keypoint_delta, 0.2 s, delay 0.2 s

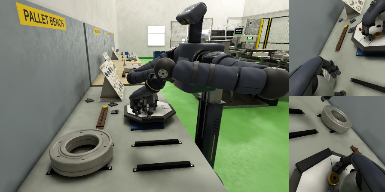R 31 382 885, 5 100 -2, -86 3 -51, 39, tips 15 19 124, 24 74 126, 6 74 125, -10 41 65, -22 40 58. L -5 291 629, 0 100 0, 78 0 -63, 39, tips 15 -20 125, 23 -74 126, 6 -74 126, -10 -40 66, -21 -39 59. Base. Camera 463, 0 32 95, 100 0 0

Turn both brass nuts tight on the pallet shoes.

R500486500t500500500i500501500m500500500r500499501l501500501 L500500500504500497497500503t500500500i500499500m500500500r500500500l500500500 B500500500
